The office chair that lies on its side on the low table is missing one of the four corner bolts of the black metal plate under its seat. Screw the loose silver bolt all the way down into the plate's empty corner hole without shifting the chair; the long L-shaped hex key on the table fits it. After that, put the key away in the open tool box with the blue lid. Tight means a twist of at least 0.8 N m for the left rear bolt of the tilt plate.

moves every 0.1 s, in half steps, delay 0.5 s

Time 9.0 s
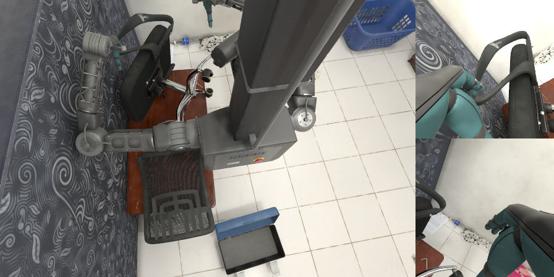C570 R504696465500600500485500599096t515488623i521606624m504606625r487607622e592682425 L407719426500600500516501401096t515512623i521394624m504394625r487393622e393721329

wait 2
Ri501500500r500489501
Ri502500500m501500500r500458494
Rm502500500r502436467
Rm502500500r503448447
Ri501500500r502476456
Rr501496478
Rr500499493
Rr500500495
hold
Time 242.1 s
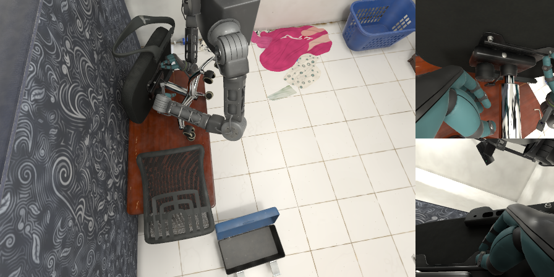C570 R439790468412480458516402515000t515537623i516556626m507545563r490543556e481759546 L453793421553563558583446483022t515471624i521434626m504434625r488434622e532745355

Rt500494500i498507499m500501504r500499505
Rt500496501m500500505r500498508
Ri499501500m500497506
R502500499m500497505r500499505
R505500496m500499505
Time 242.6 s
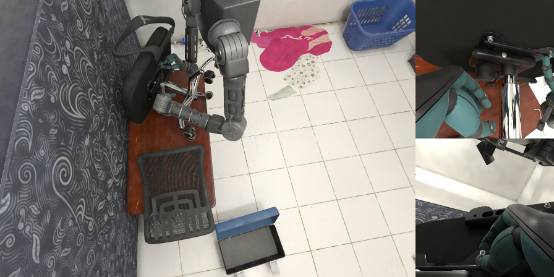C570 R439790469411480458515402514002t515535623i517559626m507545563r490543556e481759546 L453793421553563558583446483022t515471624i521434626m504434625r488434622e532745355

R507498496520502493500
R506492498554506481500r500500501
R504488502584508469500m499501502
R503486503598510465500
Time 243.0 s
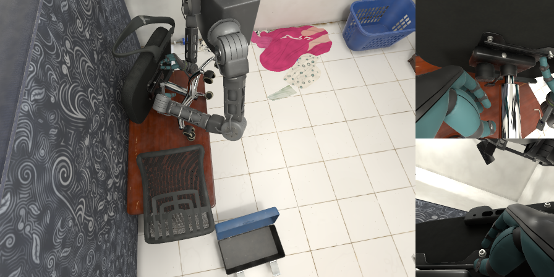C570 R439790469411480458515402514011t515529624i515566625m507544568r490541563e481759546 L453793421553563558583446483022t515471624i521434626m504434625r488434622e532745355

R502486496603510464500
R502488490592508467500
R503490487579506470500e547464541
R501492492569506473500e561482517
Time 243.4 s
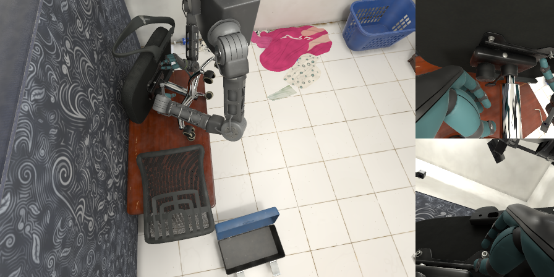C570 R440790468410492458510400498010t515529625i515565625m507543573r490540566e482756554 L453793421553563557583446483022t515471624i521434626m504434625r488434622e532745354

R499492493565504474500e564496496
R498494494563504476500e534512482
R498494491563506479500e491528468
R497498490564506477500e476542450
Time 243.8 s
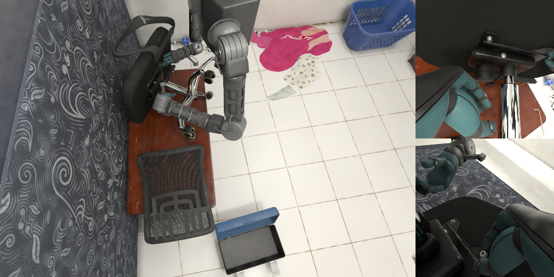C570 R440790468411538476484424436010t515529625i515565625m506544574r490540566e487744575 L453793422553563558583446483022t515471624i521434626m504434625r488434622e532745355

R494500490573506472500e490556420
R495502491584506469500e507566387
R495504488592508467500e508570350
R493508488601510462500e493564321
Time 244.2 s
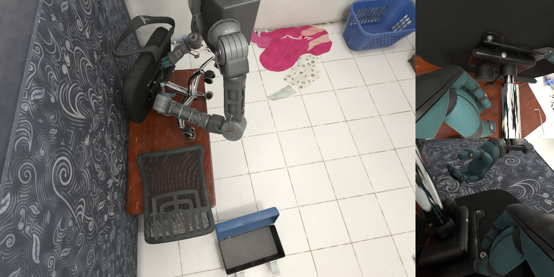C570 R440789468419559503470465411010t515529625i515565625m506544574r490540566e497742575 L453793421553563558582446483022t515471624i521434626m504434625r488434622e532746354

R491504489587508466500
R495498494549504480500
hold
hold
